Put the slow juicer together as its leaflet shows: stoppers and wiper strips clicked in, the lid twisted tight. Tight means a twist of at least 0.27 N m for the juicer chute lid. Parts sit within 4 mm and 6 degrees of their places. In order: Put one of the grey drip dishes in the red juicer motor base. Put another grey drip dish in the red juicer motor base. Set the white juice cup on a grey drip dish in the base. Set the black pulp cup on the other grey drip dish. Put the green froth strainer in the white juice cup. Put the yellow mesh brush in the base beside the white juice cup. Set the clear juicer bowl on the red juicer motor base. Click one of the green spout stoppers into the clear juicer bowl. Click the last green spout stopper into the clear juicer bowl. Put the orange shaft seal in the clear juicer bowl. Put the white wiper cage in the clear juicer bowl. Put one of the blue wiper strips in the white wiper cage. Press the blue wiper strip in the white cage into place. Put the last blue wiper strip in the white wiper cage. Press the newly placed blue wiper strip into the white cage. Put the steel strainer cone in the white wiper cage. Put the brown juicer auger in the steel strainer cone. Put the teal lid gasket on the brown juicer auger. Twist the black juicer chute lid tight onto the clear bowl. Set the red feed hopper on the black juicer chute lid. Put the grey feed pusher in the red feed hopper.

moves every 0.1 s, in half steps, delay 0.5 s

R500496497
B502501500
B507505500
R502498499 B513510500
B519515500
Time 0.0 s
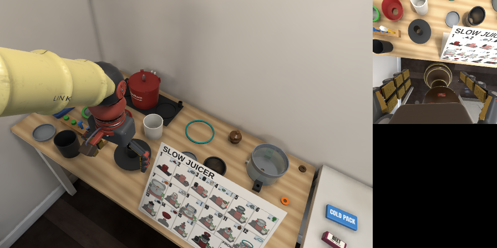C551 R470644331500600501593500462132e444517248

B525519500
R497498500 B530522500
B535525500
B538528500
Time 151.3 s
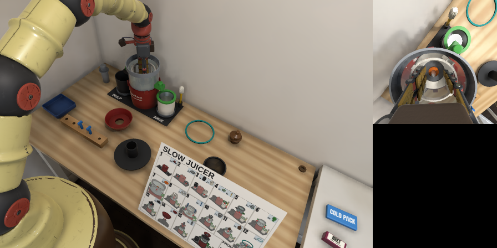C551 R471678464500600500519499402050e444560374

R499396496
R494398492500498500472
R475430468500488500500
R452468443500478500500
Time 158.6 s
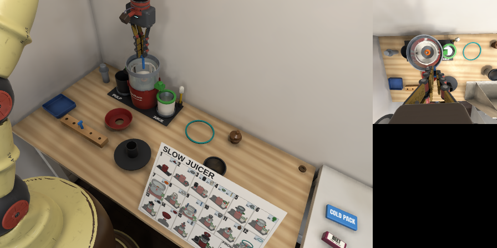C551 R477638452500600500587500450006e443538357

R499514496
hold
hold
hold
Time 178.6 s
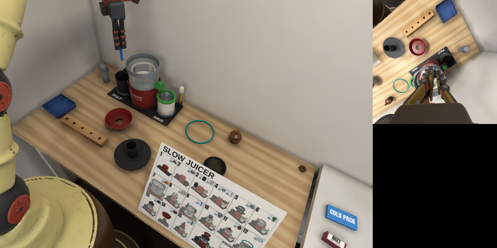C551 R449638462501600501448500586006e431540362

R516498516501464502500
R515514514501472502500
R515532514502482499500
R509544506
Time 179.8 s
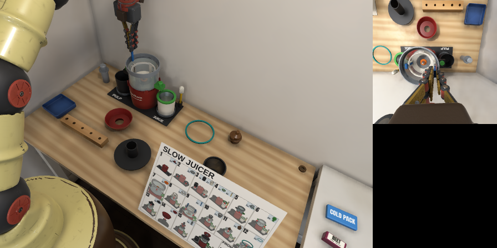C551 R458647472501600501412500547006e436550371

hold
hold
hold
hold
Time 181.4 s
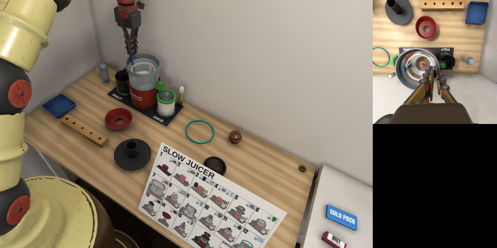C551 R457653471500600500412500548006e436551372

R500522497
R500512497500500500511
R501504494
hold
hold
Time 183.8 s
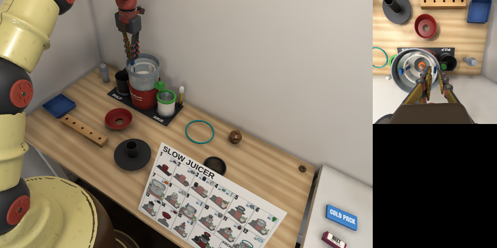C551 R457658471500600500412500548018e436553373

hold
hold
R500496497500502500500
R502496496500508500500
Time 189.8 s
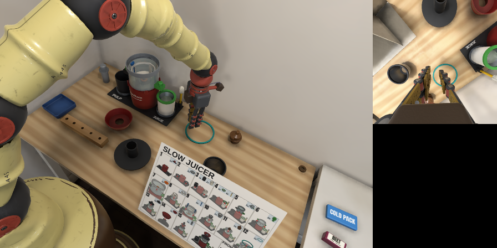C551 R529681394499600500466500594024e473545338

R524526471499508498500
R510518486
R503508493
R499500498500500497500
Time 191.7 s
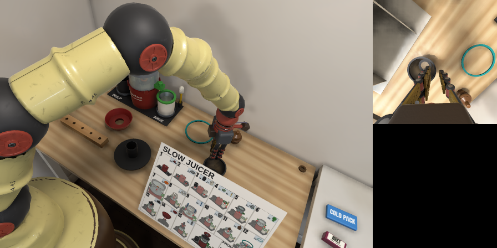C551 R549696373500600500486500599024e486553332

R496504498
hold
hold
R497496500500500500476
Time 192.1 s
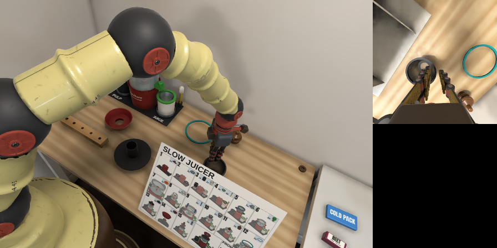C551 R549701373500600500486500599024e488556333

hold
hold
hold
hold
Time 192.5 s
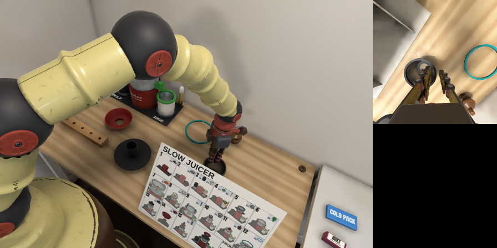C551 R548702373500600500486500599024e488557334

hold
hold
hold
hold
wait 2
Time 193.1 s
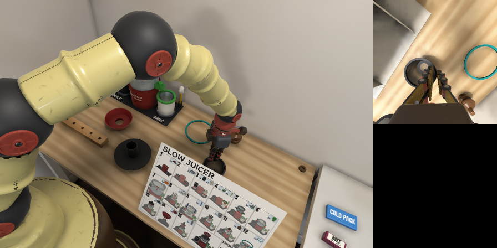C551 R548702373500600500486500599011e488557334

hold
R495478503
R486458512
R471442532
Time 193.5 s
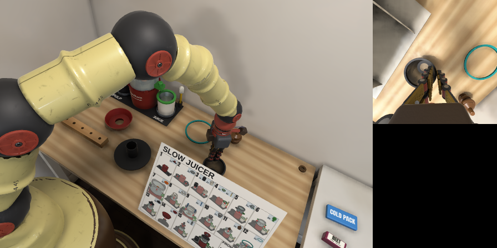C551 R548702373500600500486500599010e488557334

R455438551500498500500
R447436564500496500500
R442438568
R441440569500496500500
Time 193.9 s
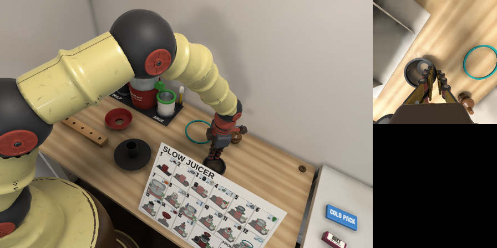C551 R546697375500600500486500599010e486554333

R442440570
R441440569501498502500
R442438570501496502500
R441440569
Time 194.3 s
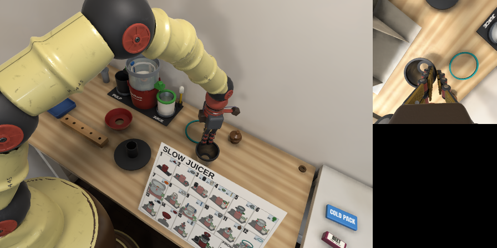C551 R535684389501600500484500599010e476547337

R442440570
R442440570501498502500
R442438570501496502500
R441438569500496500500
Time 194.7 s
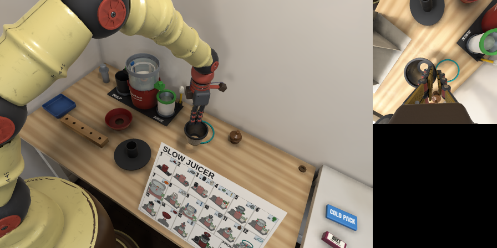C551 R524673403501600500481500598010e466541341

R441440569500496500500
R444440569
R444442569501498502500
R442442570501496502500
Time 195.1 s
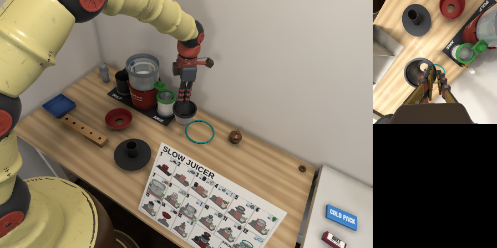C551 R510659421500600501479500598010e458538344

R442444570
R439452573500496500500
R437464577
R434482581503496500500
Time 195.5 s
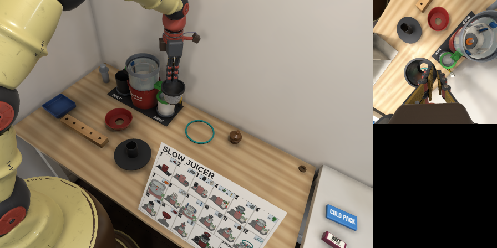C551 R499648434500600500477500597010e452537349

R434492581
R438496575501498502500
R442496568501498502500
R455498551503496500500
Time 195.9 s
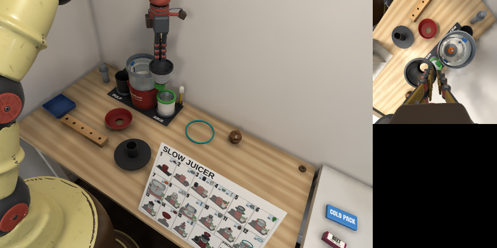C551 R483638453500600500475500597010e446540357

R470500534
R484498516
R493498507
hold
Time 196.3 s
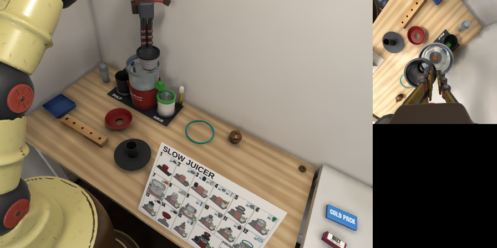C551 R470638470500600500473500596010e442548368

R500498497
hold
hold
hold
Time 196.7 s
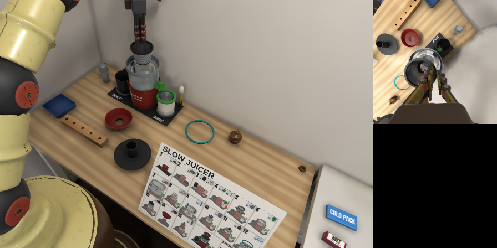C551 R467638474500600501472499596010e440551372

hold
R504496495
R504496492
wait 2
R502496496
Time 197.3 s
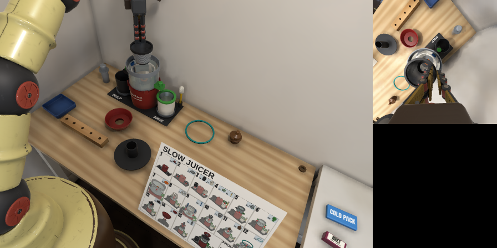C551 R466639474500600501472499596010e440551372

hold
hold
hold
hold
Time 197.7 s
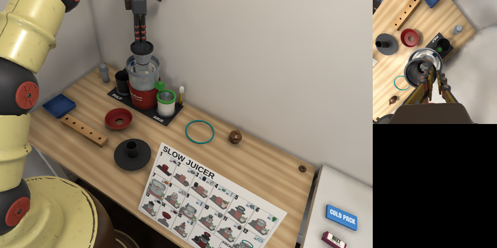C551 R467639474500600501472499596010e440551372

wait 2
R499510498
R499524498498500501500
R499536498
R502542499
R502554496
R501562494
R501562494
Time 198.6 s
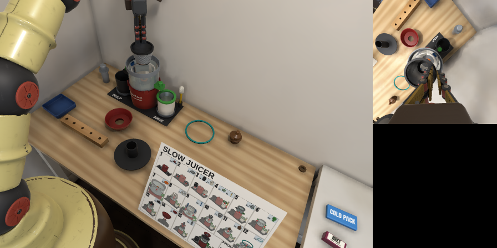C551 R467641474500600501472499596010e440552373

R500554497
R500538497
R499526496
R501514494
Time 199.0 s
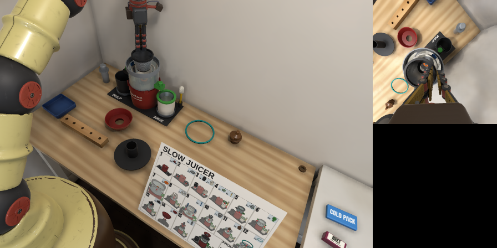C551 R467652474499600500472500596010e441557375

R501510494
R500506497
R500506497
hold
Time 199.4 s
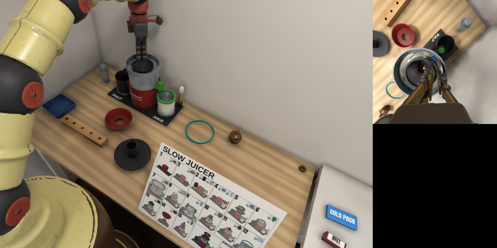C551 R467664474499600500472499596010e441560377

hold
R502500496502500499510
R502500496502500499505
R502500496500500500500
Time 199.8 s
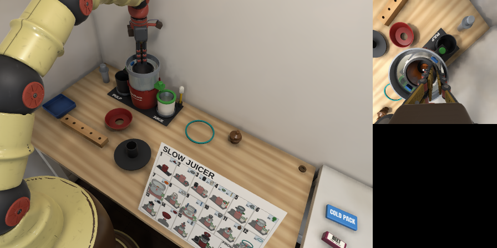C551 R467667474499600501472499596010e442561377

hold
hold
hold
R500488497
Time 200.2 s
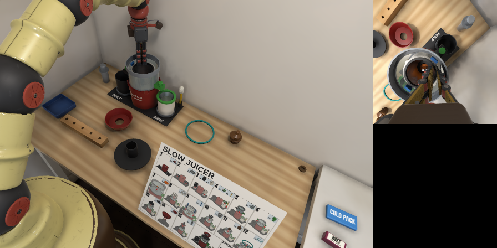C551 R467667474499600501472499596010e442561377

R500470497
R502440496
R505414494
R516418488500508500515
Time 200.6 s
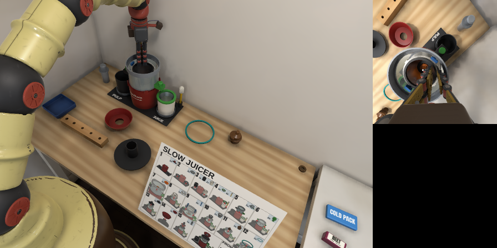C551 R467667474499600501472499596015e442561377

R533454477500520500500
R550488470500530500500
R559504466498536501500
R562508463498536501500
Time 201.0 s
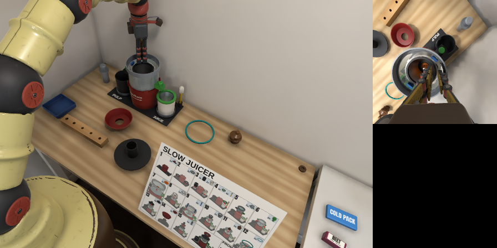C551 R467656474500600501472499596015e441556375

R563508461500536500500
R560510460500536497500
R560510460499536498500
R561512462500536500500
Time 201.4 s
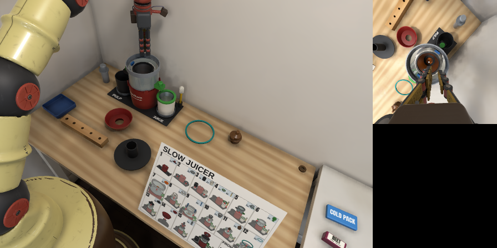C551 R475651469500600501488499599023e445553371

R562516463500536500500
R564518462499536498500
R563520461499536498500
R561520462500536500500
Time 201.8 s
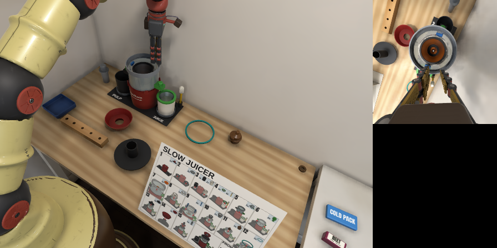C551 R488654461500600501516499599030e451552367

R561522462500536500500
R561522462500536500500
R559524463499536498500
R559524463499536498500
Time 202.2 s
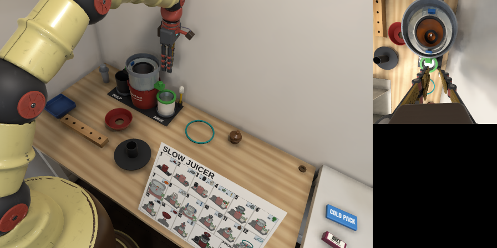C551 R502658454500600501542500591030e458553364

R559524463500536500500
R559524463502536499500
R561522462500536497500
R558522461499536498500
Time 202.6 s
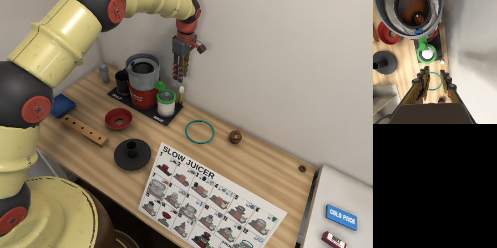C551 R516663446499600501565500576030e465555362

R558522464500536500500
R559524463500536500500
R559524463499536498500
R558524464499536498500
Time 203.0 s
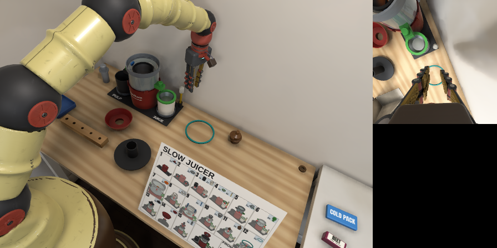C551 R531670437500600501585500552030e472558360

R558522464500536497500
R557522462500536497500
R558520464500536500500
R558522464500536500500
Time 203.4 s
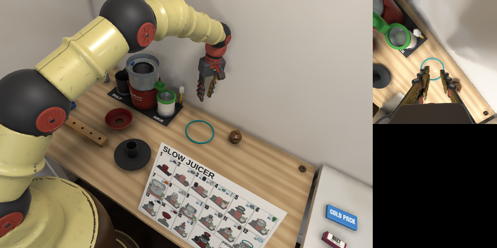C551 R543675430499600500595501530030e480563358

R558524464499536498500
R558524464499536498500
R558522464500536497500
R555522464500536497500
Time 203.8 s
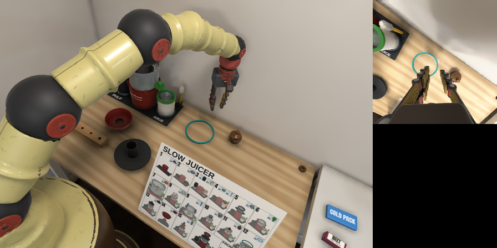C551 R556681423500600500600500503030e488569355

R549520468500534500500
R537520476500526500500
R525518483500516497500
R512514489500508497500
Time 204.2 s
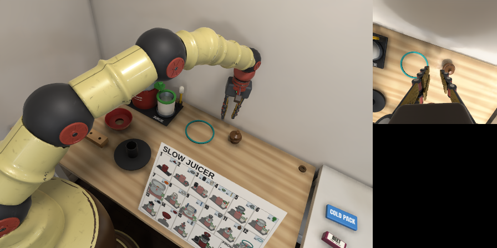C551 R571688414500600500596500472030e496577352

R503510493
R500506497
hold
hold
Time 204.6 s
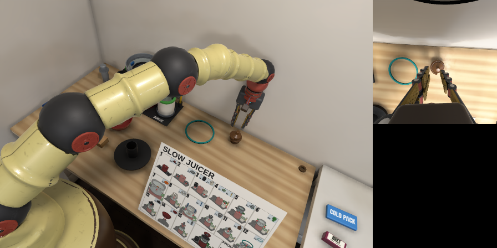C551 R581693409499600500589501454030e502584350

hold
hold
hold
R494494499
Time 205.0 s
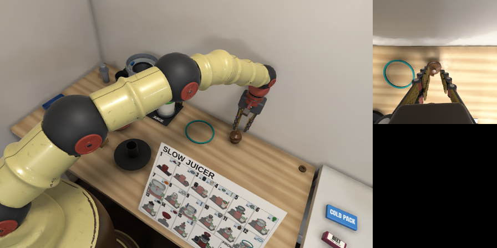C551 R582695408500600500588500452030e502586350

R493494500
R493494500
hold
hold
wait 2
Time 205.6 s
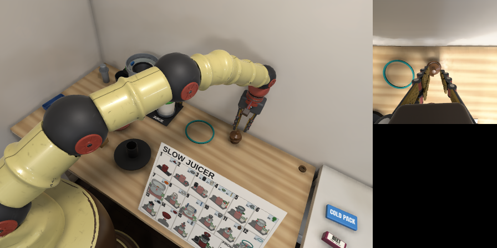C551 R581695408500600500588500453030e502586350

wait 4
R494512499
R493528497
R492534496
R496526498
R496518498500500500500
R496508498
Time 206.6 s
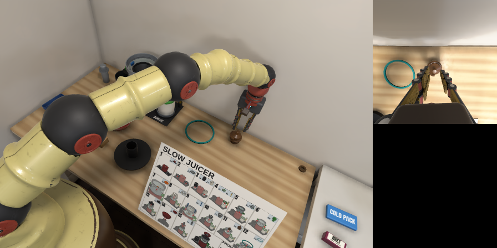C551 R581695409500600500588500453030e502586350

R497500500
hold
hold
R498496497500500500470
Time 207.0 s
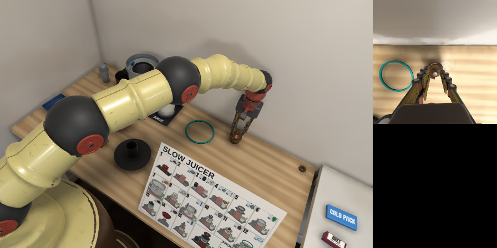C551 R580703408500600500588500453030e503590351

hold
hold
R497494500
hold
hold
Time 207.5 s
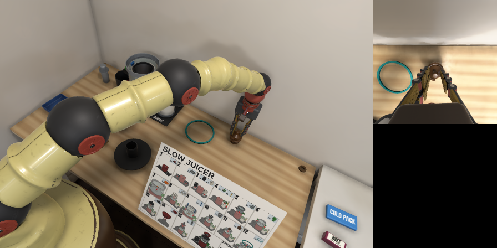C551 R580704408500600500588500453030e503591351

hold
hold
hold
hold
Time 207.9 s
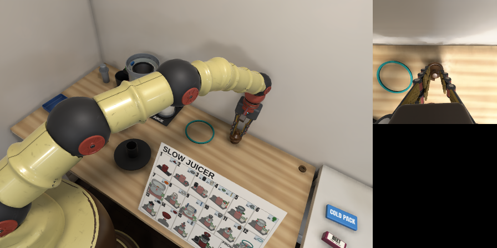C551 R580704408500600500588500453016e503591351

hold
hold
R491478501
R482458505500498500500
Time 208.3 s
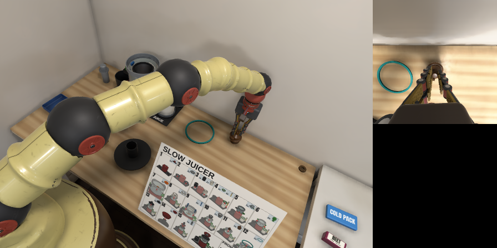C551 R580704408500600500588500453014e503591351

R461440518502486499500
R438436527500474500500
R424436534499468498500
R419436538500468500500
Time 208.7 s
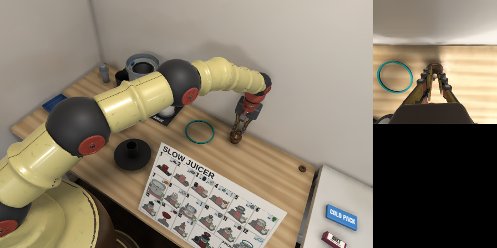C551 R580704408499600500588500453014e503590351

R417438539498468501500
R417438539500466503500
R417438539500466503500
R417438539501468502500
